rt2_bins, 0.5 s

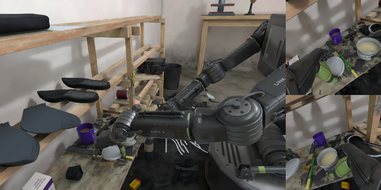R 630 146 343, 37 72 -58, 89 -46 -1, 65, tips 14 9 124, 21 89 125, 4 88 125, -12 83 122, -27 85 109. L 640 309 377, -3 -21 -98, -99 14 0, 76, tips 15 -4 126, 21 -94 126, 4 -96 125, -13 -91 121, -28 -93 108. Camera 366 800 871, 27 -87 -42, -96 -29 -1

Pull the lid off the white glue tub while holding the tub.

0 128 128 127 128 128 128 63 125 99 133 128 150 129 127 137 129 128 132 128 128 131 128 131 187 95 140 126 183 93 128 128 128 128 128 128 128 128 128 128 128 128 128 128 128
